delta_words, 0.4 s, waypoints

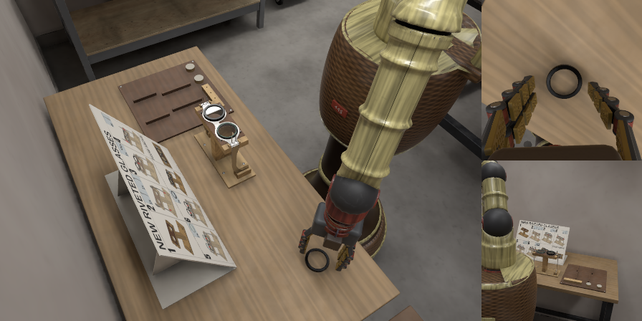R 198 817 337, -1 100 0, -94 -1 33, 76. Base. Camera 858, 1 80 60, 100 -1 0

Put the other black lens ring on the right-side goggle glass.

R left 3 down 25 away 2 ccw 1 B500500500
